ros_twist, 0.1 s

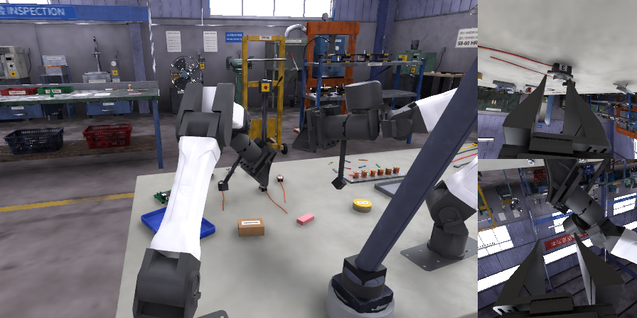R 352 -112 1005, 94 29 -18, -30 95 -3, 48. L 491 -67 849, 7 -70 -72, 100 9 1, 31. Camera -290 329 1233, 87 -36 -33, -38 -92 -1

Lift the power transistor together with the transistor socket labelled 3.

right_twist: {linear: {x: 0.000, y: 0.000, z: 0.000}, angular: {x: 0.00, y: 0.00, z: 0.00}}
right_gripper: {position: 0.048}
left_twist: {linear: {x: 0.000, y: 0.000, z: 0.000}, angular: {x: 0.00, y: 0.00, z: 0.00}}
left_gripper: {position: 0.023}
